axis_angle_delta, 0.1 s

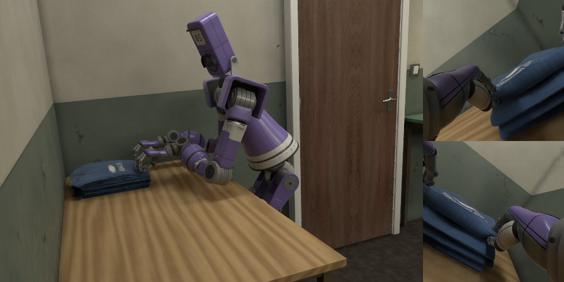R 528 -249 881, 60 13 -79, 77 16 62, 2, tips 20 42 122, 20 61 126, 4 58 125, -13 53 122. L 505 -36 886, 62 6 -78, -78 -8 -63, 6, tips 15 -38 123, 21 -58 126, 3 -60 125, -13 -53 122. Base. Camera 442 1669 1361, -16 -96 -21, -98 17 -7

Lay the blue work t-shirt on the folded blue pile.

right position: -0.1 -0.1 -0.1; rotation: -0.34 0.94 -0.08 0.1; gripper: 0.0; thumb: -0.1 1.8 -0.8; index: 0.0 -1.6 -0.6; middle: 0.1 -0.7 -0.3; ring: 0.0 -0.1 0.0
left position: -0.2 0.0 0.0; rotation: -0.11 0.87 0.47 0.1; gripper: 0.0; thumb: 0.3 -2.2 -0.9; index: -0.1 1.5 -0.6; middle: 0.1 0.7 -0.3; ring: 0.0 0.0 0.0
base: 0.0 0.0 0.0
